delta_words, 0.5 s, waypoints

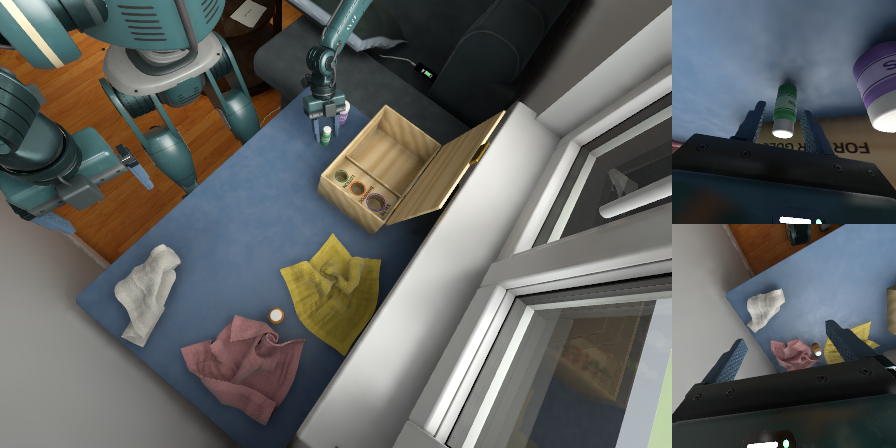R -266 479 182, 0 100 0, 76 0 65, 110. L 104 792 559, 19 88 -43, 92 -1 39, 50. Base. Camera 1576, 16 93 33, 99 -17 0

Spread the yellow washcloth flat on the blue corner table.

L left 7 up 55 away 16 tipaway 1 cw 1 B500500500
